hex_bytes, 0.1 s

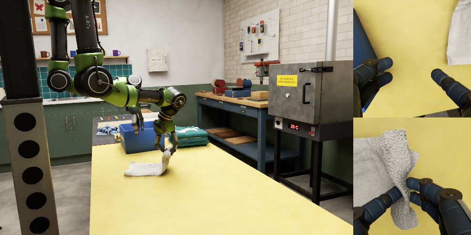R -40 336 1095, 19 98 6, 98 -18 -5, 4, tips 0 -21 143, 12 0 145, -12 1 146. L -201 276 1276, 10 99 3, -9 4 -100, 53, tips 0 35 145, 12 -34 147, -12 -35 147. Base. Camera 1227, -1 17 99, 100 4 0

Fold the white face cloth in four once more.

8077F77E37E080780FFFF80080080080080080080080080080080080080080080095D800800800800800800800800800800800800
